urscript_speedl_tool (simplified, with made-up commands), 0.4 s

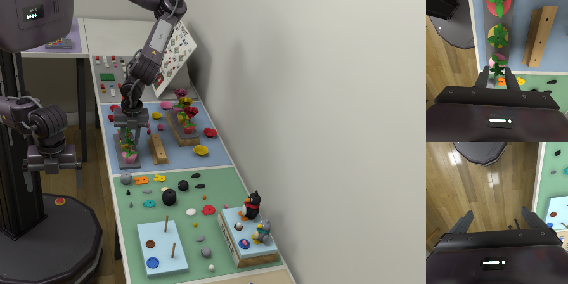R -297 802 804, 0 100 0, 97 0 26, 110. L -148 872 1130, -1 100 0, 97 1 23, 35. Base. Camera 975, 10 59 80, 99 -16 0

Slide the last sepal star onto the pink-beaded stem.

right: speedl(in_tool([0.000, 0.000, 0.000, 0.00, 0.00, 0.00]), a=5)
right: rq_move(0)
left: speedl(in_tool([0.000, 0.000, 0.000, 0.00, 0.00, 0.00]), a=5)
left: rq_move(139)
set_base([0.000, 0.000, 0.000])
